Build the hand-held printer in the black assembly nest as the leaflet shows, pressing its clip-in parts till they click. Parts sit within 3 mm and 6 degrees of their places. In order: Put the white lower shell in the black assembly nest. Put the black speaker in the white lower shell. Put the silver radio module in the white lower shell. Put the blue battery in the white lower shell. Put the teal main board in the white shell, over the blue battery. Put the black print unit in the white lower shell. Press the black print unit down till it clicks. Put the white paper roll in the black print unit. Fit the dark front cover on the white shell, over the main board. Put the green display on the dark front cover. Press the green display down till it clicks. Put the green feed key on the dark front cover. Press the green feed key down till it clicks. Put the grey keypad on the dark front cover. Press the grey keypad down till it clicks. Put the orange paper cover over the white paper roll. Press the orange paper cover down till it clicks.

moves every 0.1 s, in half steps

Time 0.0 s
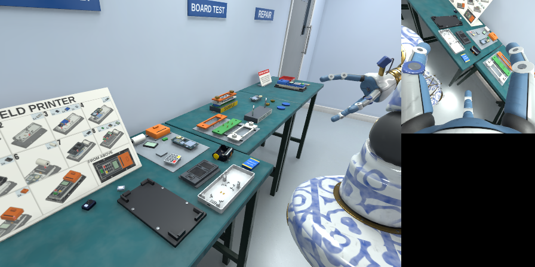C527 R605550411410544500505510599142t500418647i571541647m429541647e624466364

hold
R500494500
R500480500e500482500
R500464500e500464500
R500454500e498454499
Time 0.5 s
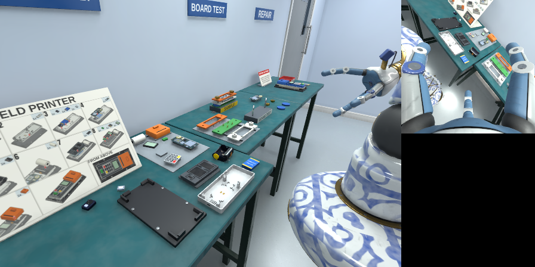C527 R605546411410544500505510599142t500418647i571541647m429541647e624463364

R500450500e497456497
R500452500e497456497
R500462500e503460503
R500480500e509470506
hold
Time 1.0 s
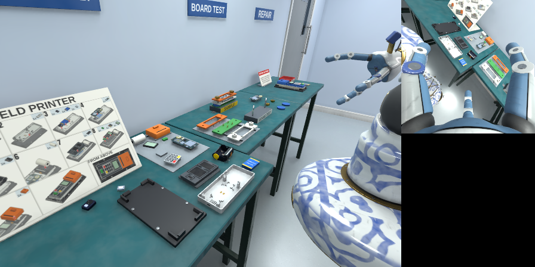C527 R605536411410544500505510599142t500418647i571541647m429541647e624452364

hold
hold
hold
R492502498
R481506495
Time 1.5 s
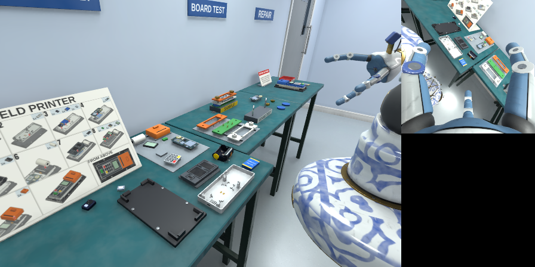C527 R604536410410544500505510599142t500418647i571541647m429541647e624452364

R455512484
R426520474
R402528465
R389532460
R392532463
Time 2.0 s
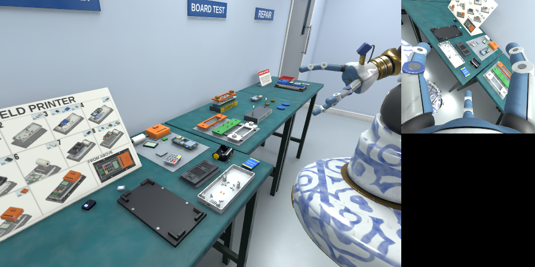C527 R581543402410544500505510599142t500418647i571541647m429541647e615449361

R432520476
R477506492
hold
hold
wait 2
R497502503
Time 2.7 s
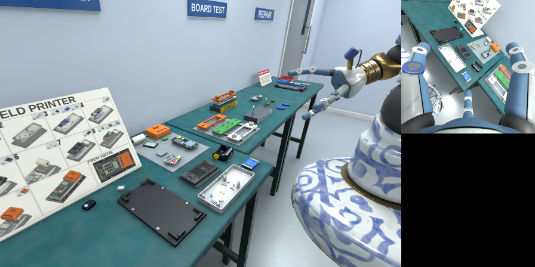C527 R575545400410545500505510599142t500418647i571541647m429541647e612448360

R493510512497502495500
R486518527494506490500
R480528542492512485500
R470536556491518481500
R461540568489522478500
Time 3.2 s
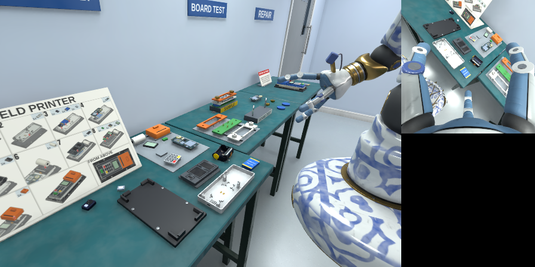C527 R571551409416553503514515598142t500418647i571541647m429541647e612449363

R451544576486528475500
R441544581484536473500
R429542580484542475500
R416540573483548477500
R407538562483554477500
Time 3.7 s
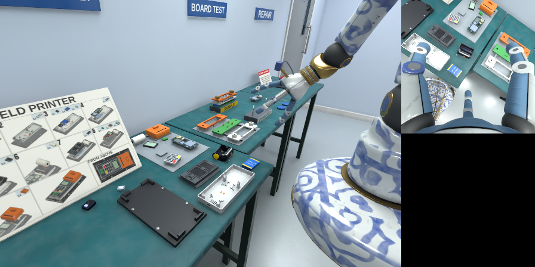C527 R554564430433572518547523585142t500418647i571541647m429541647e608451373

R399534543483560479500
R400528519484562481500
R403526492484564481500
R410522465482564481500e442514524
R419518441484564481500e439516519
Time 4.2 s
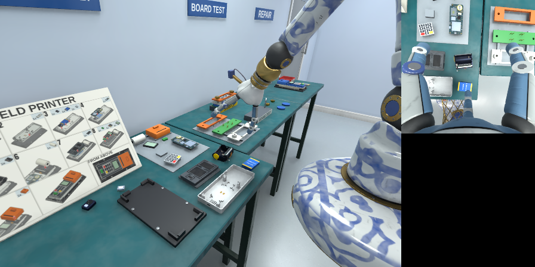C527 R530573433464587533588520542142t500418647i571541647m429541647e594454382

R435514418489560478500e431516510
R451512398492554475500e427516503
R470508388493548473500e428516497
R486502389498540470500e431516494
R497496396500530469500e435516489
